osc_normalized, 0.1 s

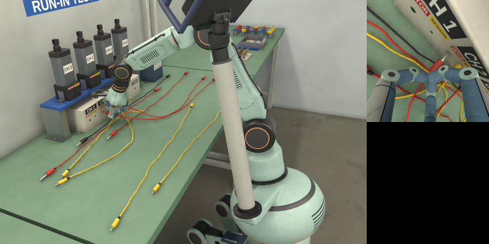R 552 189 38, 42 0 -91, 49 -84 23, 0, tips 0 -6 133, 9 2 128, -2 9 134. Base. Camera -434 888 631, 57 -67 -48, -77 -64 -3

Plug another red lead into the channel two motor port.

[0.026, 0.004, -0.001, 0.021, -0.077, -0.001, 1.00, 0.000, 0.007, -0.006, -0.013, -0.006, -0.005, 0.011, -0.006, -0.006, 0.000, 0.000, 0.000]
